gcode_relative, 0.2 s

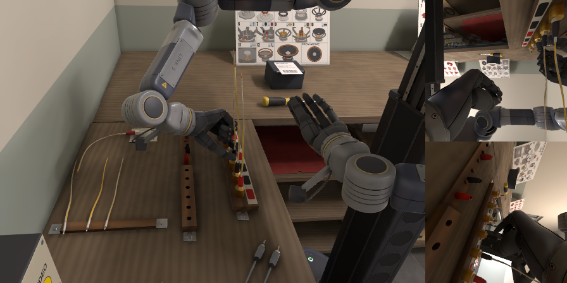R 317 -41 65, -72 32 -62, -41 -91 0, 8, tips 15 31 124, 15 63 126, 7 44 74, -10 40 66, -21 39 60. L 202 -12 196, 34 -82 46, 48 57 66, 0, tips 15 -41 123, 22 -51 126, 4 -50 125, -12 -51 122, -27 -53 109. Base. Camera 466 542 493, -14 -82 -56, -99 15 3

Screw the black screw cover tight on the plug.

T1 G91 G1 X0.0 Y0.0 Z0.0 A0.0 B0.0 C0.0 S0.3
T1 M100 (thumb) 0.7 4.5 0.0
T1 M100 (index) 1.1 -4.8 0.1
